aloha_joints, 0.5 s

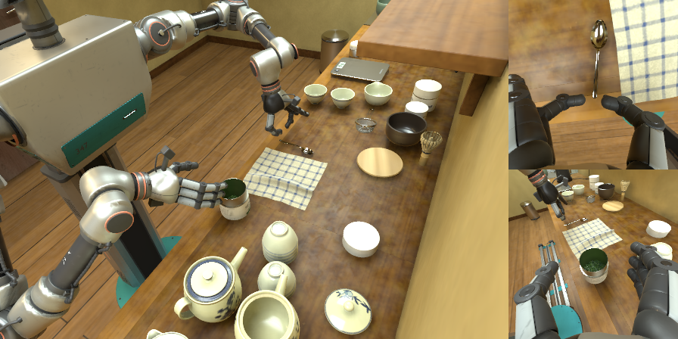R joints 25 30 -35 135 -126 65 -92, 403 18 1026, 36 81 -46, 91 -41 0, 109, tips 0 -64 145, 23 63 147, 0 63 147, -23 63 147. L joints 23 84 -35 122 -110 71 -65, 420 410 909, 26 -1 -97, -22 -97 -5, 21, tips 0 20 129, 23 -100 131, 0 -18 131, -23 -100 131. Torso joints 715. Base. Camera 834 -384 1575, -42 60 -68, 86 50 -9
[0.400, 1.468, -0.611, 2.136, -1.918, 1.233, -1.136, 0.17, 0.000, 0.020, 0.129, 0.023, -0.100, 0.131, 0.000, -0.018, 0.131, -0.023, -0.100, 0.131, 0.439, 0.529, -0.618, 2.354, -2.208, 1.130, -1.604, 0.87, 0.000, -0.064, 0.145, 0.023, 0.063, 0.147, 0.000, 0.063, 0.147, -0.023, 0.063, 0.147, 0.715, 0.000, 0.000, 0.000]

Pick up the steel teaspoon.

[0.448, 1.311, -0.642, 2.031, -1.949, 1.435, -1.180, 0.16, 0.000, 0.020, 0.129, 0.023, -0.103, 0.129, 0.000, -0.019, 0.131, -0.023, -0.103, 0.129, 0.439, 0.529, -0.618, 2.354, -2.207, 1.129, -1.605, 0.87, 0.000, -0.065, 0.145, 0.023, 0.063, 0.147, 0.000, 0.063, 0.147, -0.023, 0.063, 0.147, 0.715, 0.000, 0.000, 0.000]
